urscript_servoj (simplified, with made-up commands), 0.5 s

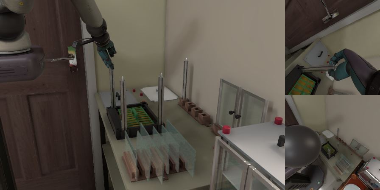R joints 53 56 64 130 -46 4 -63, 423 138 241, 40 8 -92, -2 100 8, 15, tips 12 31 124, 23 62 125, 7 61 125, -10 43 56, -22 42 51. Torso joints 839. Base. Camera 245 -941 506, 27 90 -35, 96 -29 -1
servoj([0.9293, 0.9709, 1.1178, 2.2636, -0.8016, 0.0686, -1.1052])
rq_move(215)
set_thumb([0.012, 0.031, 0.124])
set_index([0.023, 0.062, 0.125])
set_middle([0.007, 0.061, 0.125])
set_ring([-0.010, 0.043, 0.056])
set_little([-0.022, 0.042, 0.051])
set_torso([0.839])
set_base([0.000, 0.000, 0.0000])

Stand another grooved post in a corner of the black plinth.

servoj([0.9688, 1.2896, 1.2427, 2.0050, -0.6110, 0.5823, -1.1810])
rq_move(255)
set_thumb([0.013, 0.038, 0.123])
set_index([0.023, 0.059, 0.125])
set_middle([0.007, 0.057, 0.124])
set_ring([-0.010, 0.042, 0.058])
set_little([-0.021, 0.041, 0.052])
